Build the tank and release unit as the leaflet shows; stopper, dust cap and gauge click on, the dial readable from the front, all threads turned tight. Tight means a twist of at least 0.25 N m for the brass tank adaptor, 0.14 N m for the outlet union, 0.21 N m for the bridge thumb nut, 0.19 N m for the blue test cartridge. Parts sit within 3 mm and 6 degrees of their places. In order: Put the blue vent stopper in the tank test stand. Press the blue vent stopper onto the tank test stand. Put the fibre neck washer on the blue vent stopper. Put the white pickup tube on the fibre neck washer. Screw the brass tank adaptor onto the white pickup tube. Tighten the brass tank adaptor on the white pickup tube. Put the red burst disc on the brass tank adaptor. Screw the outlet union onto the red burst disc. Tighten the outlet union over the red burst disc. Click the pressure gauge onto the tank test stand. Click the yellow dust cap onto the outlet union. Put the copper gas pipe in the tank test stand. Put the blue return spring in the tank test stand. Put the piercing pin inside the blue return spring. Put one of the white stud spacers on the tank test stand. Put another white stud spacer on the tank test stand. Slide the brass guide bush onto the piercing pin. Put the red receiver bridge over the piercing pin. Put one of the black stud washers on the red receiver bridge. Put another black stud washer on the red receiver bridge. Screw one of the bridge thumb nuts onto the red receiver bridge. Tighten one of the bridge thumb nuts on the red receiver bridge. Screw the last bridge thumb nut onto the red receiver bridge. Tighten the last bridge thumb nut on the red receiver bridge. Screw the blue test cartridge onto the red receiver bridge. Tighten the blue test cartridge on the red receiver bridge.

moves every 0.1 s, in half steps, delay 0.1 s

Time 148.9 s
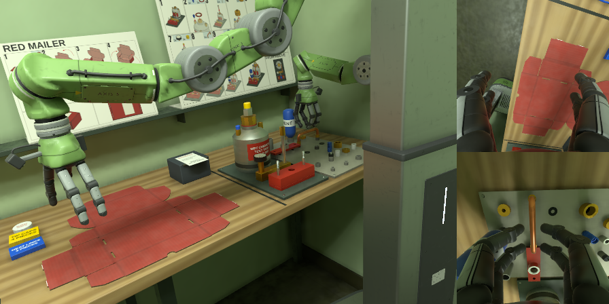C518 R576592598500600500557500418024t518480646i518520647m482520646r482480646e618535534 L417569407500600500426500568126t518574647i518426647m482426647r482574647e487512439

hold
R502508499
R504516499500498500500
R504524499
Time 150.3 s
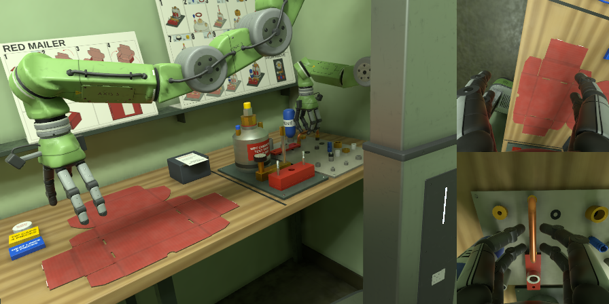C518 R576599598500600500558500419018t518483646i518517647m482517647r482483646e618537534 L417569407500600500426500568126t518574647i518426647m482426647r482574647e487512439

Rt500504500i500495500m500495500r500505500
Rt500504500i500495500m500495500r500505500
Rt500504500i500495500m500495500r500505500
Rt500501500i500498499m500498499r500502499
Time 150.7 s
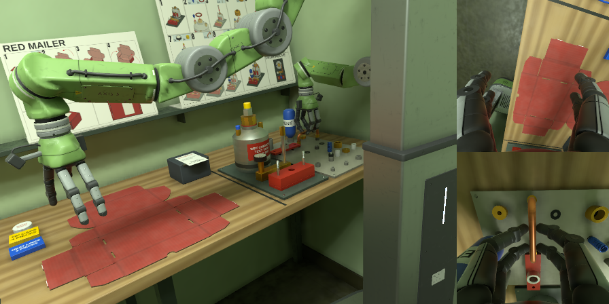C518 R576599598500600500558500419009t518487647i518512648m482512647r482487647e618537534 L417569407500600500426500568126t518574647i518426647m482426647r482574647e487512439

Rt500508496i500486493m500486494r500513494
Rt500516492i500475486m500475487r500525487
Rt500521488i500469481m500469481r500532481
Ri500470482m500470482r500531482
hold
Rt500520490
R502496499
R499476496499504502500
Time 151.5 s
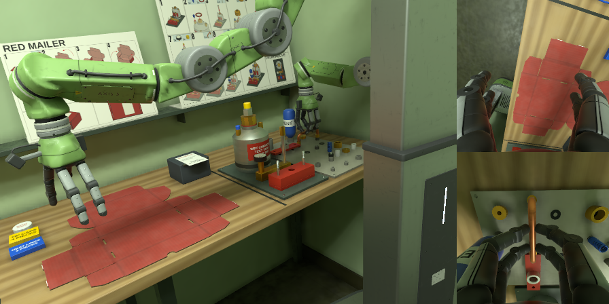C518 R576599598500600500558500419005t519489645i518510646m482510646r482489646e618537533 L417569407500600500426500568126t518574647i518426647m482426647r482574647e487512439

R493452488499510502500
R475436465500526500500
R457434441500546500500
R438432419500564500500
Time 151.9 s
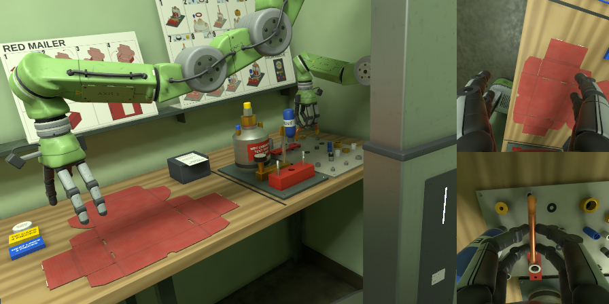C518 R572589594499600500547501412005t518489645i518510646m482510646r482489646e618536530 L417569407500600500426500568126t518574647i518426647m482426647r482574647e487512439

R430434404498574499500
R425434399498578499500
R423434400498580499500
R423432400498580501500
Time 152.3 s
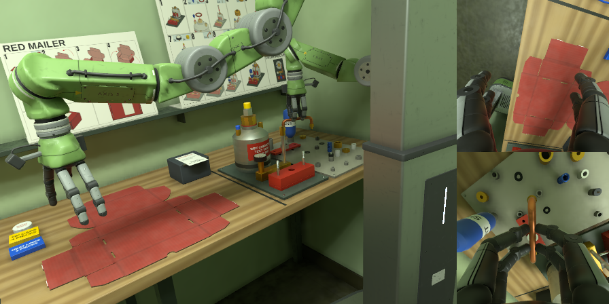C518 R558576575500600501498501400005t518489645i518510646m482510646r482489646e614534525 L417569407500600500426500568126t518574647i518426647m482426647r482574647e487512439

R425432401498580501500
R425430401498578501500
R425432401498576501500
R434442412498568501500
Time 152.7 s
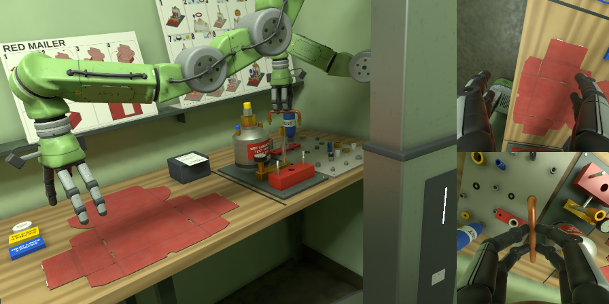C518 R542562555500600501445501416005t519489645i518510646m482510646r482489646e606527521 L417569407500600500426500568126t518574647i518426647m482426647r482574647e487512439

R449460427498558499500
R467486451498540501500
R483506472498522501500
R495510490
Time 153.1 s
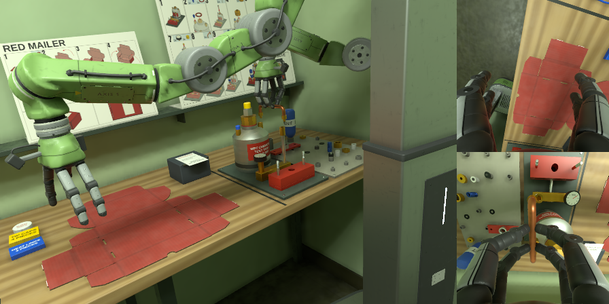C518 R533557541500600500419500441005t519489645i518510646m482510646r482489646e601522518 L417569407500600500426500568126t518574647i518426647m482426647r482574647e487512439

hold
hold
R502498499
hold
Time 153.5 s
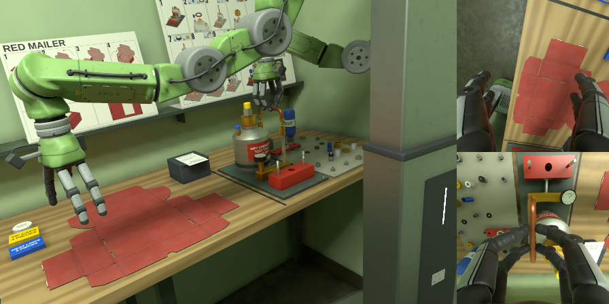C518 R532558541500600500418500442005t518489645i518510646m482510646r482489646e601523518 L417569407500600500426500568126t518574647i518426647m482426647r482574647e487512439

R502500499
R502502501
R501504502
R502506501
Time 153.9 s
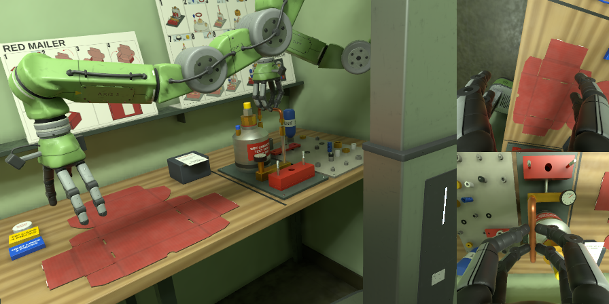C518 R532558541500600500418500442005t519489645i518510646m482510646r482489646e600524518 L417569407500600500426500568126t518574647i518426647m482426647r482574647e487512439

R502510499
R502510499
R502510499
R502510499
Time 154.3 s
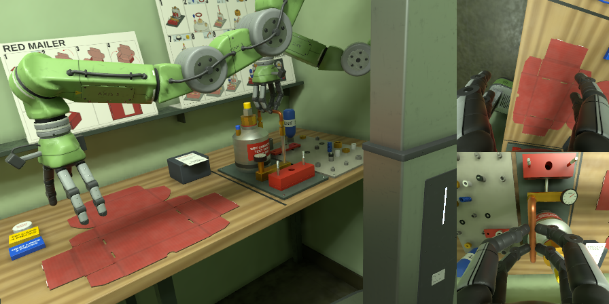C518 R532560541500600500418500442005t518489645i518510646m482510646r482489646e600525518 L417569407500600500426500568126t518574647i518426647m482426647r482574647e487512439

R502510499
R502510499
Ri500471484m500470482
hold
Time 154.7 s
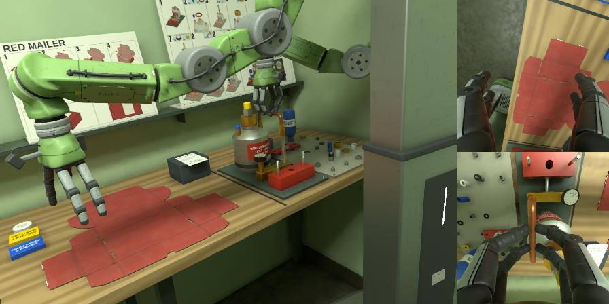C518 R531562541500600500418500442005t519489645i518510646m482510646r482489646e600527518 L417569407500600500426500568126t518574647i518426647m482426647r482574647e487512439

hold
Rt500515493i500477489m500477488r500524488e507486496
Rt500505498i500492497m500492497r500509497
R504502499t500499500i500501500m500501500r500499500
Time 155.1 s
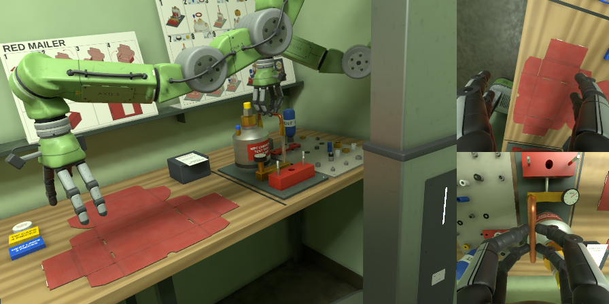C518 R531562541500600500418500442006t519489646i518511646m482510646r482489646e601526518 L417569407500600500426500568126t518574647i518426647m482426647r482574647e487512439

R504500499500498500500t500499500m500501500r500499500
Rt500499500i500501500m500501500r500499500
R504496499500498500500t500498500i500502500m500502500r500498500
R506478500500498500500t500494500i500506500m500507500r500494500
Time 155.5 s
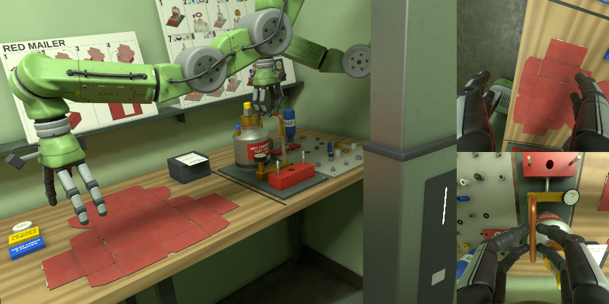C518 R532562541500600500419500442011t519487646i518513646m482513647r482486647e601526518 L417569407500600500426500568126t518574647i518426647m482426647r482574647e487512439

R515462505500496500500t500492500i500509500m500509500r500492500
R545468517500486500500t500495500i500507500m500507500r500494500
R576488531500476500500
R599516539500468500500t500499500i500501500
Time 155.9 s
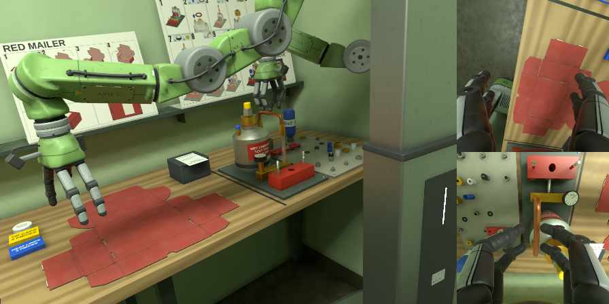C518 R537557543500600500423500436026t519479646i518521646m482521647r482479647e607522518 L417569407500600500426500568126t518574647i518426647m482426647r482574647e487512439

R604540543500464500500t500499501
R600564544501464498500
R592578542501466498500
R588586540501466498500
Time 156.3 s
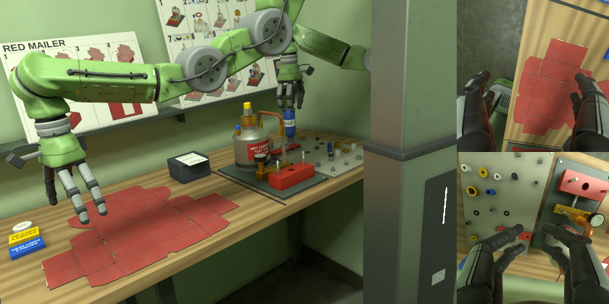C518 R557566552499600500441499419027t519478647i518521646m482521647r482478647e622530515 L418569407500600500426500568126t518574647i518426647m482426647r482574647e487512439

R586586540502468499500
R587584538502468499500
R587580538502468501500
R576572533502472501500
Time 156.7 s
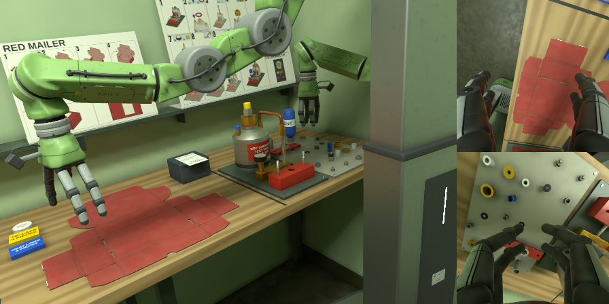C518 R574583561500600500461500408027t519478647i518521646m482521647r482478647e632536510 L417569407500600500426500568126t518574647i518426647m482426647r482574647e487512439

R560562524502480501500
R533550514502488499500
R517540507
R505522504
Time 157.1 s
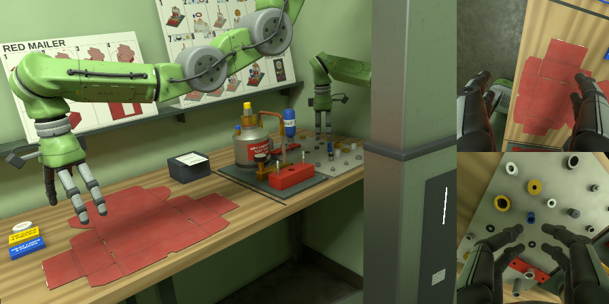C518 R584596565500600500474500404027t519478647i518521646m482521647r482478647e635539507 L417569407500600500426500568126t518574647i518426647m482426647r482574647e487512439

R502508501500500500500
R502500499
hold
hold
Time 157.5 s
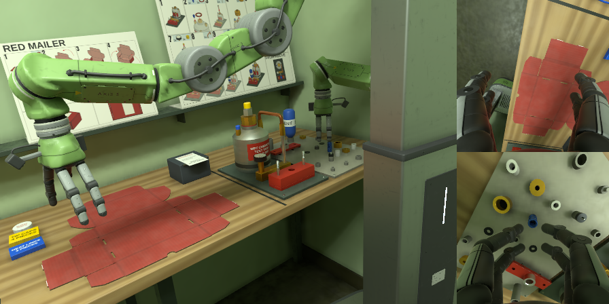C518 R585598565500600500474500404027t519478647i518521646m482521647r482478647e635539507 L417569407500600500426500568126t518574647i518426647m482426647r482574647e487512439

R502506499
R502516499
R502524499
R502524499
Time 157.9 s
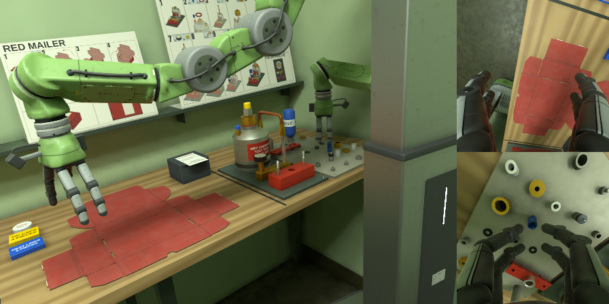C518 R585600565500600500474500404027t519478647i518521646m482521647r482478647e635540507 L417569407500600500426500568126t518574647i518426647m482426647r482574647e487512439

R502518499
R502510501
R502504501
R502502501
